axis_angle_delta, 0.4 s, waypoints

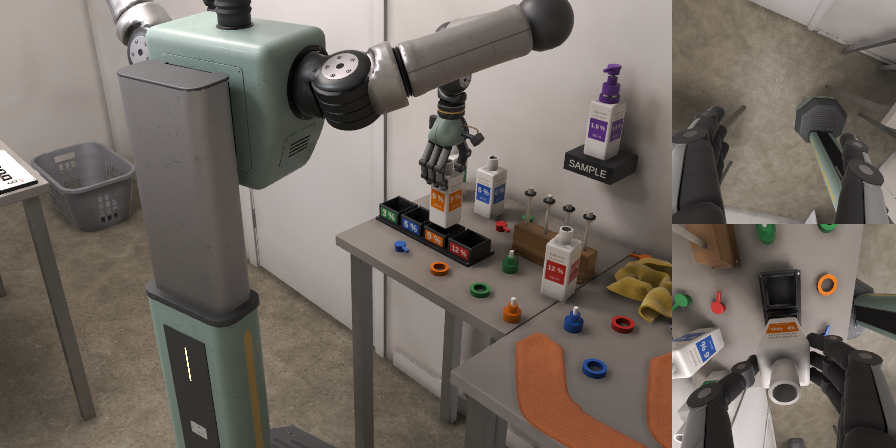R 436 -247 1024, -1 0 -100, -97 26 1, 49, tips 0 -34 144, 23 33 147, 0 33 146, -23 33 146. L 442 427 1157, 0 0 -100, 0 -100 0, 126, tips 0 76 145, 23 -74 147, 0 -74 147, -23 -74 147. Base. Camera -893 -915 1720, 70 52 -48, 58 -81 -3

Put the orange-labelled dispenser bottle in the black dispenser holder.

right position: 0.1 0.2 -1.3; gripper: 3.5; thumb: 0.0 2.1 -0.6; index: 0.0 -1.3 -0.2; middle: 0.0 -1.3 -0.2; ring: 0.0 -1.3 -0.2
left position: 0.0 0.0 0.0; rotation: 0.19 -0.98 0.10 0.1
base: 0.0 0.0 0.0
